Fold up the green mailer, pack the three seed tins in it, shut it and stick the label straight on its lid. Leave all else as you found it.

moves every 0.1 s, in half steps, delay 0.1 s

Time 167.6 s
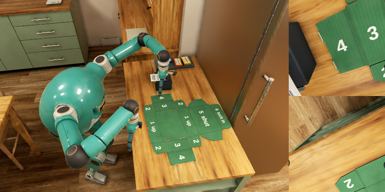C545 R479739411499600501528500596126t500425646i512574647m488574647e428692357 L521739507500600500472500404126t500575645i512426647m488426647e492692575

hold
R500492500e507514500 L500492500e507510497
R500476500498500499500e517528499 L500476500e512522495
R500464500e522530502 L500464500501500498500e514520492
R500462500e521522503 L500462500e511510490
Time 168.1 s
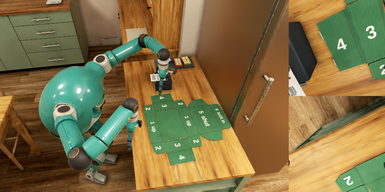C545 R479736411500600500528500596126t500425646i512574647m488574647e430695357 L521735507501600500472500404126t500575645i512426647m488426647e493695575

R500474500e518526508 L500474500e509512489
R501490498e518532508 Le510522487
R503502499e511526504 L502502501
hold
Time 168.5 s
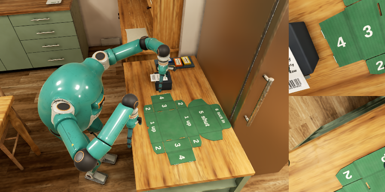C545 R479731411499600501528500596126t500425646i512574647m488574647e434700358 L521731507501600500472500404126t500575645i512426647m488426647e495698573

hold
hold
hold
B500498501
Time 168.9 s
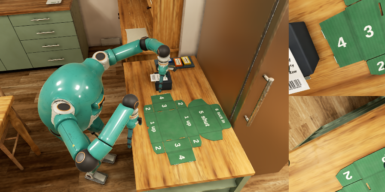C545 R479732411500600500528500596126t500425646i512574647m488574647e435702358 L521731507501600500472501404126t500575645i512426647m488426647e495699573

B499495503
B499492506
B499488508
B498484511
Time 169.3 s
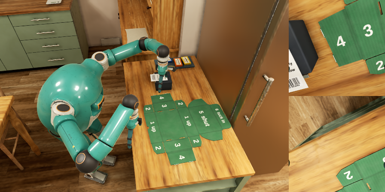C545 R479731410500600500527500596126t500425646i512574647m488574647e435702357 L520731506501600500473501404126t500575645i512426647m488426647e494699572

B498481513
B497478515
B497475517
B497472519
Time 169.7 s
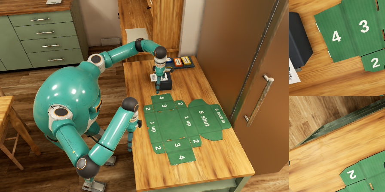C545 R479732406499600500523500597126t500425646i512574647m488574647e437702352 L516731504501600500477500403126t500575645i512426647m488426647e487699569

B497469520
B496467522
B496466523
B496464525
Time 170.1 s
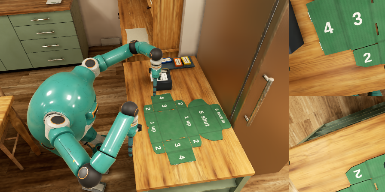C545 R479732399499600500517500599126t500425646i512574647m488574647e440702343 L510731499501600500484501401126t500575645i512426647m488426647e478699562

B497463525
B496462526
B496461526
B496461526
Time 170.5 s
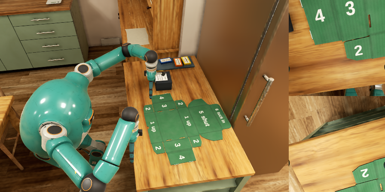C545 R480732392499600500509500600126t500425646i512574647m488574647e445702332 L503731494501600500491501400126t500575645i512426647m488426647e466699554

B496461526
B496462526
B496463525
L500500500499500502500 B496464525
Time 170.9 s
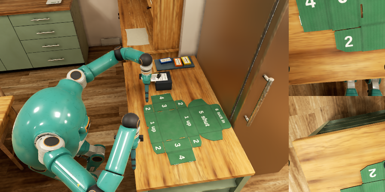C545 R481732384499600500501500600126t500425646i512574647m488574647e451702322 L496731487501600501499501400126t500575645i512426647m488426647e454699545

L500500500 B497465524
B497467522
B497469521
B497472519
